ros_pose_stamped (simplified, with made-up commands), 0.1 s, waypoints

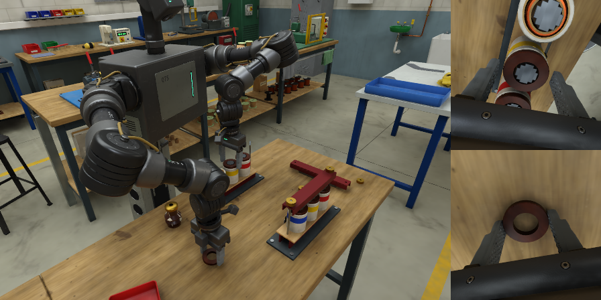R 447 -298 13, 0 0 -100, 99 -17 0, 57. L 332 17 132, 0 0 -100, -99 17 0, 69. Base. Camera 793 -754 695, -46 74 -49, 86 51 -3
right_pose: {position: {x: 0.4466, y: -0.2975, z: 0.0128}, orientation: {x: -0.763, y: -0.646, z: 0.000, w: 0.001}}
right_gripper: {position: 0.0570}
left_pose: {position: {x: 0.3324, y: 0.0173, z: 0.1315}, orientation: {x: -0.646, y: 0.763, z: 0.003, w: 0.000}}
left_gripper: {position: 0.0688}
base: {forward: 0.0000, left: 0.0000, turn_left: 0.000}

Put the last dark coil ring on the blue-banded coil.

right_pose: {position: {x: 0.4456, y: -0.2957, z: 0.0216}, orientation: {x: -0.763, y: -0.647, z: -0.003, w: 0.000}}
right_gripper: {position: 0.0432}
left_pose: {position: {x: 0.3345, y: 0.0183, z: 0.1404}, orientation: {x: -0.651, y: 0.759, z: -0.001, w: 0.001}}
left_gripper: {position: 0.0598}
base: {forward: 0.0001, left: 0.0000, turn_left: 0.000}
